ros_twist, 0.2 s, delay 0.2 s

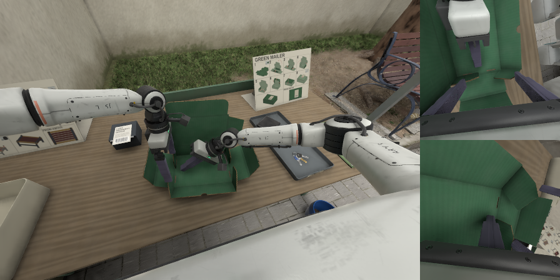R 465 10 17, 12 71 -69, 11 68 72, 0. L 451 53 95, -18 3 -98, -97 16 18, 128. Base. Camera 143 -20 567, 62 -17 -77, -26 -96 0

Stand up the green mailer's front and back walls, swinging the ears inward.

right_twist: {linear: {x: 0.000, y: 0.000, z: 0.000}, angular: {x: 0.00, y: 0.00, z: 0.00}}
right_gripper: {position: 0.000}
left_twist: {linear: {x: 0.065, y: -0.016, z: 0.013}, angular: {x: -0.02, y: -0.20, z: 0.00}}
left_gripper: {position: 0.119}
cmd_vel: {linear: {x: 0.000, y: 0.000}, angular: {z: 0.00}}
